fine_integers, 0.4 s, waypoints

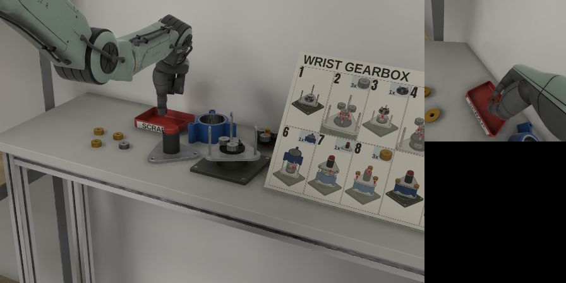R 758 308 57, -4 9 -99, 76 64 3, 8, tips 19 37 148, 21 74 150, 8 54 76, -13 52 67. Camera -399 -909 708, 68 61 -41, 67 -74 0
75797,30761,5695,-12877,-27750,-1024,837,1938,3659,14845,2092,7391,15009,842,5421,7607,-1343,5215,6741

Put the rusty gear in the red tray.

75883,30794,3914,-12888,-27767,-1056,0,1994,4430,14671,2198,6620,14798,837,5344,7665,-1341,5223,6743
